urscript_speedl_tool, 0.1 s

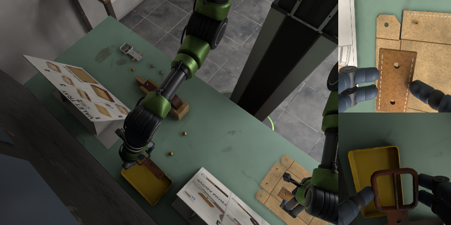R -149 758 150, -1 100 4, 68 -2 73, 51, tips 0 -33 145, 12 35 147, -12 35 147. L 367 819 6, -11 98 -16, 66 20 72, 34, tips 0 25 129, 12 -25 131, -12 -26 131. Base. Camera 903, -6 92 38, 100 6 0

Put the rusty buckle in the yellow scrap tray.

speedl(in_tool([-0.003, -0.074, 0.137, 0.00, 0.00, 0.00]), a=5) # right
rq_move(182) # right
set_thumb([0.000, 0.000, 0.000]) # right
set_index([0.000, 0.000, 0.000]) # right
set_middle([0.000, 0.000, 0.000]) # right
speedl(in_tool([0.000, 0.000, 0.000, 0.00, 0.00, 0.00]), a=5) # left
rq_move(217) # left
set_thumb([0.000, 0.000, 0.000]) # left
set_index([0.000, 0.000, 0.000]) # left
set_middle([0.000, 0.000, 0.000]) # left
set_base([0.000, 0.000, 0.00])
